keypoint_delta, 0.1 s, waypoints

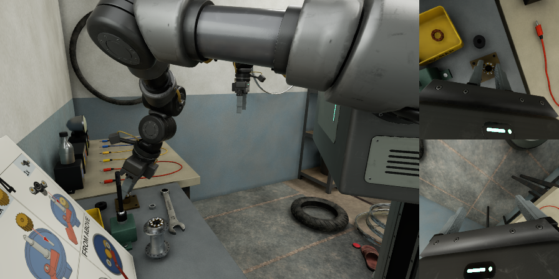R 145 138 1044, 0 100 0, -29 0 -96, 110. L -229 305 582, -49 87 7, 14 0 99, 26. Camera 1146, 0 26 97, 100 -1 0

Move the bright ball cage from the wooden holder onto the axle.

R500500500501500499499500500 L507432484493500482504500491
